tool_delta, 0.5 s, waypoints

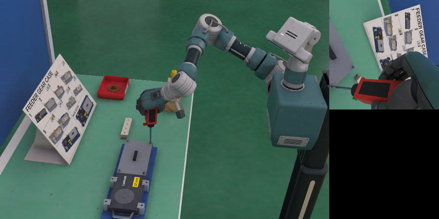R -25 1007 1310, -6 86 50, -99 1 -14, 37, tips 14 16 124, 21 67 125, 4 69 125, -12 71 121, -27 70 109. Base. Camera 1236, 2 60 80, 100 -3 0

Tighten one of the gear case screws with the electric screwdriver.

R501500505501500500485t504535490i500480493m500490497r500497500l500499500 B500500500
